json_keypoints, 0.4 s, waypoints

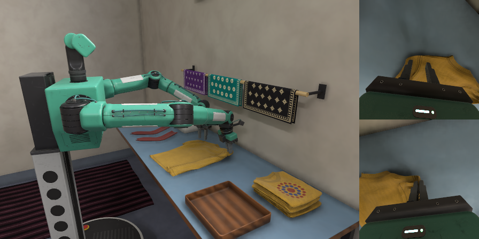R 797 -77 56, 20 6 -98, 25 -97 -1, 3. L 723 183 43, 0 0 -100, 59 -81 0, 36. Base. Camera 278 -1190 637, 20 93 -31, 98 -22 -3
{"right": {"points": [772.0, -85.2, 173.5, 793.6, -66.2, 56.5, 799.4, -88.7, 56.2]}, "left": {"points": [723.1, 182.7, 162.9, 739.8, 160.6, 42.9, 706.9, 205.6, 42.9]}, "base": [0.0, 0.0, 0.000]}

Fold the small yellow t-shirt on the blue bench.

{"right": {"points": [772.1, -85.7, 173.0, 794.2, -68.1, 55.9, 799.2, -87.6, 55.6]}, "left": {"points": [679.8, 160.5, 195.2, 694.2, 136.4, 75.2, 663.8, 183.2, 75.2]}}
